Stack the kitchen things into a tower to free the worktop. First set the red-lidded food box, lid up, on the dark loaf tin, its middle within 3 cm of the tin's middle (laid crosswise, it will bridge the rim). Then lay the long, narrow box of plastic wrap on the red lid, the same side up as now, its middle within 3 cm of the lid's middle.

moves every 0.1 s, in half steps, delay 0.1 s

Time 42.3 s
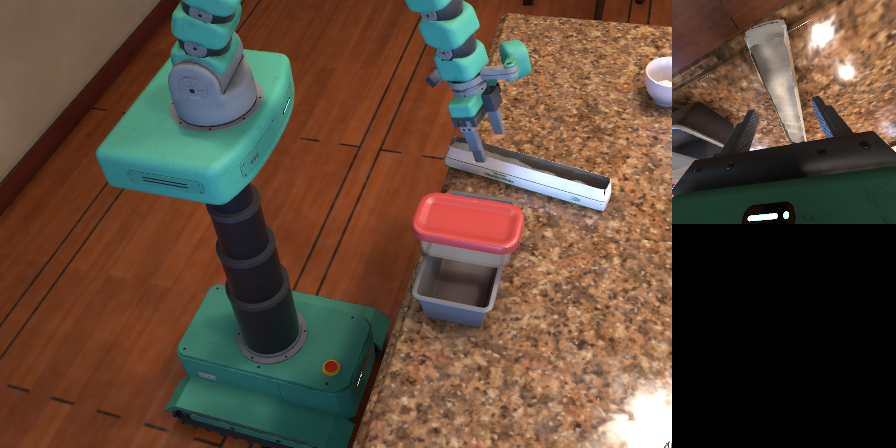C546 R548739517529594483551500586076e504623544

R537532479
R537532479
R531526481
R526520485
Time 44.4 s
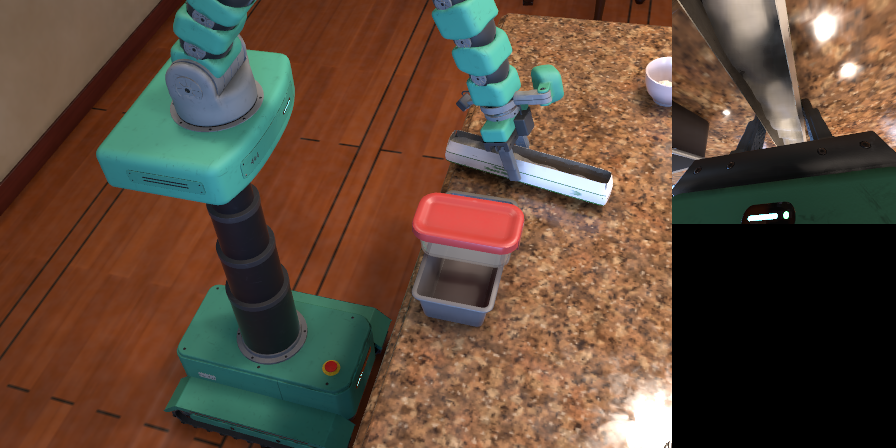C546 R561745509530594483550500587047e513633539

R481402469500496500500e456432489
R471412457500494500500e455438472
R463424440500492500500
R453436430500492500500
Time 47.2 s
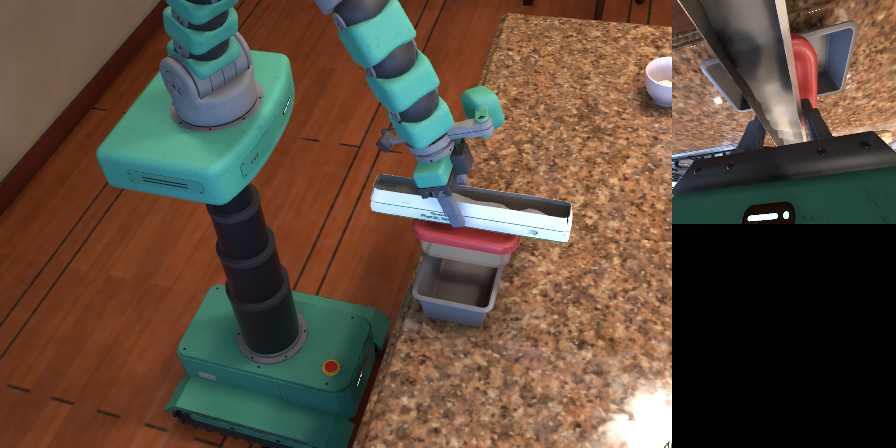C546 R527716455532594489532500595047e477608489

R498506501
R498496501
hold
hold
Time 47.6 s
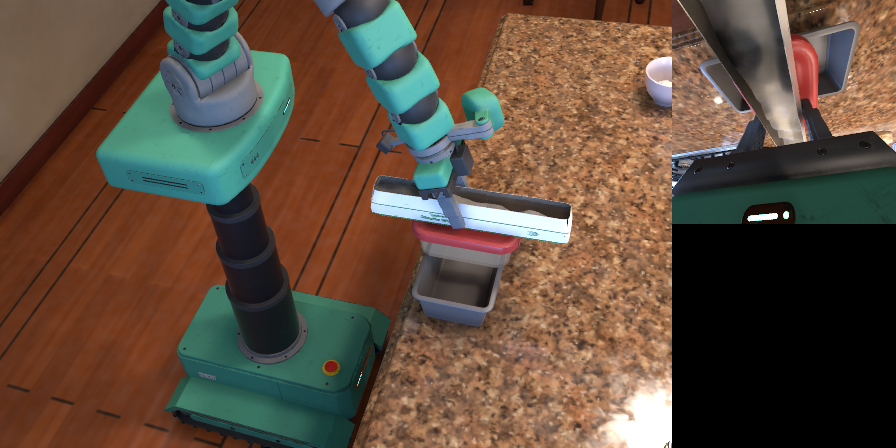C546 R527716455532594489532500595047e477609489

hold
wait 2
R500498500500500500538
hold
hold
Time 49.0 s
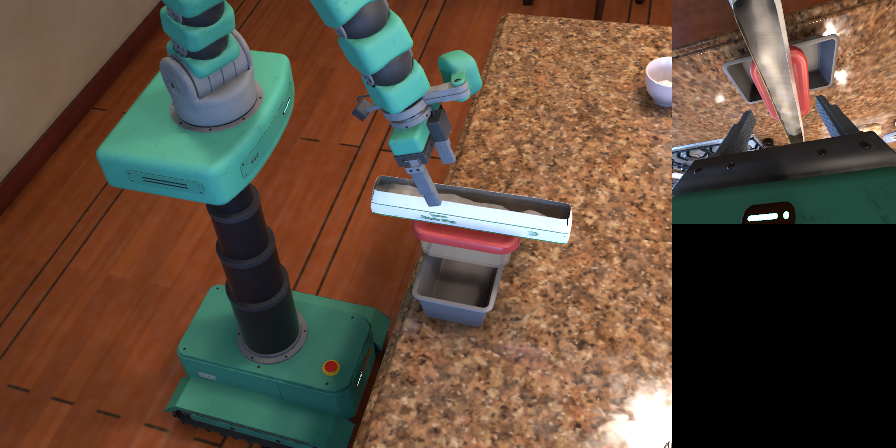C546 R518699458533594488532501595085e467598497

R469442509
R479462506
R490482503
hold
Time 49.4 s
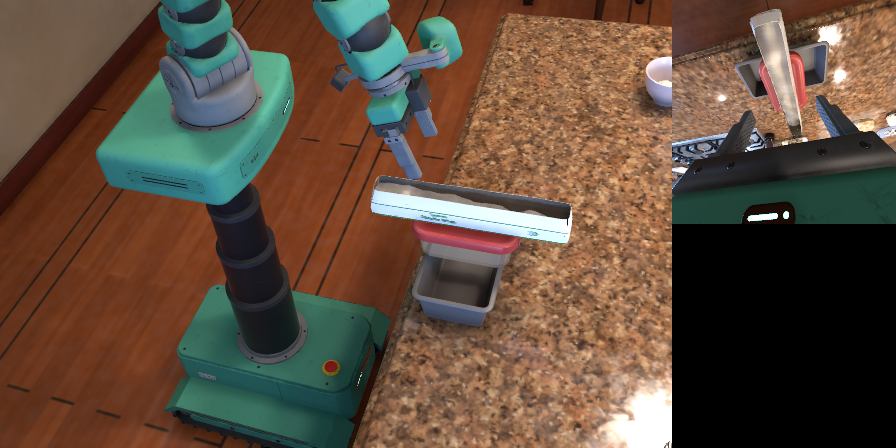C546 R512688460533594488532500595085e458590503

hold
hold
hold
hold
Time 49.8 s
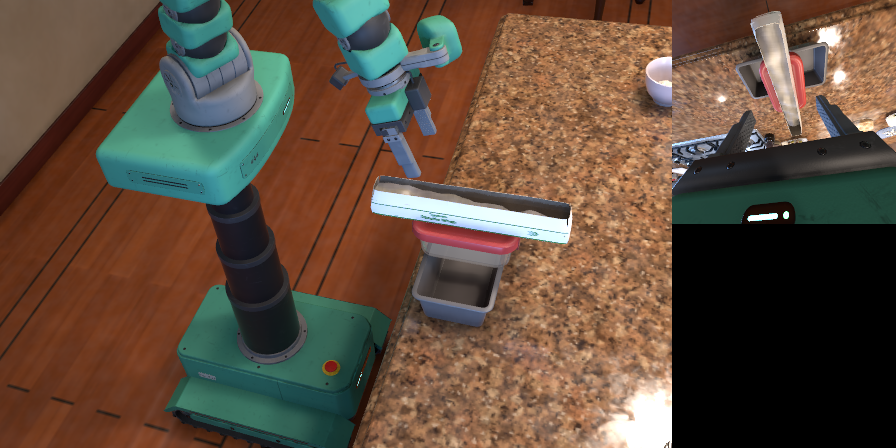C546 R512688460532594489532500595085e458590503

hold
hold
hold
hold
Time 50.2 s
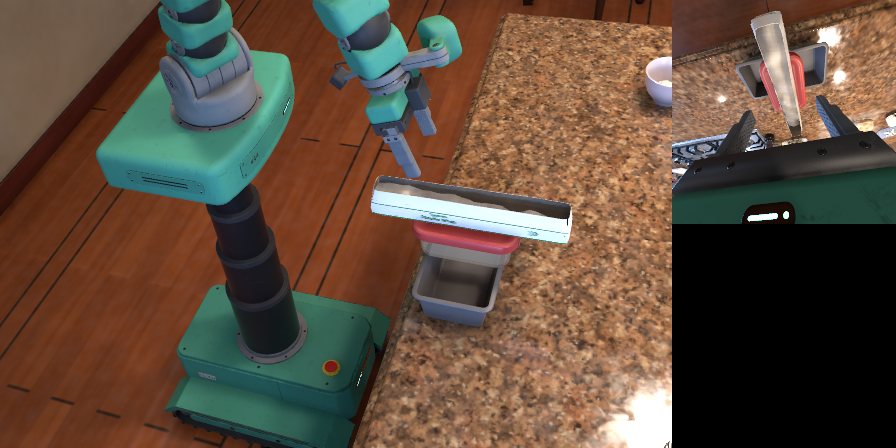C546 R512688460532594489532500595085e458590503

hold
hold
hold
hold
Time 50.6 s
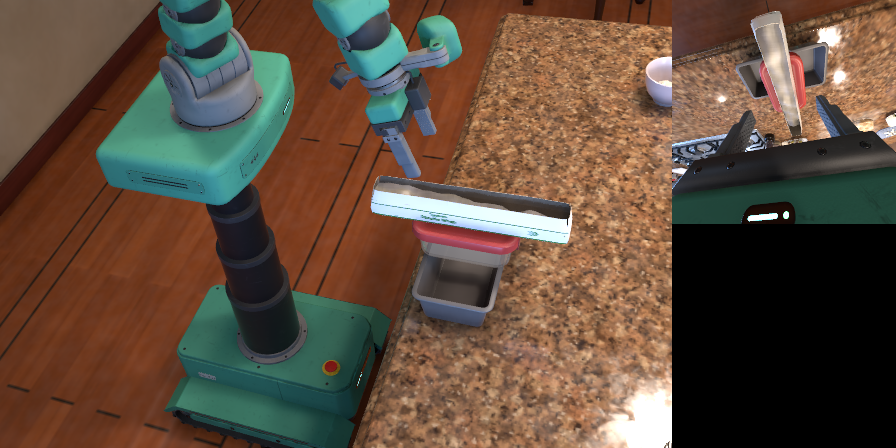C546 R512688460532594489532500595085e458590503

done
